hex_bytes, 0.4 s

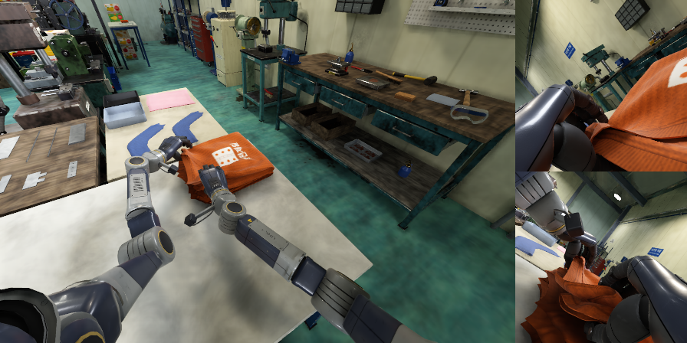R -185 507 505, -33 70 64, -32 -72 62, 33, tips 15 23 124, 21 71 125, 4 71 126, -12 71 122, -28 72 109. L -299 506 686, 22 75 63, -25 67 -70, 35, tips 15 -21 124, 21 -71 126, 4 -71 125, -12 -71 121, -28 -73 110. Base. Head 8 42. Camera 1395, 0 67 74, 100 0 0

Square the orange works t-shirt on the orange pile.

7F67E07CD800800800BEF7FF84F7F17FF7E37FE8007F97F08017BC7FF7FF7BD8007E28157D6800800800A928047E0804800800800800800800800800800800800800800800800800800
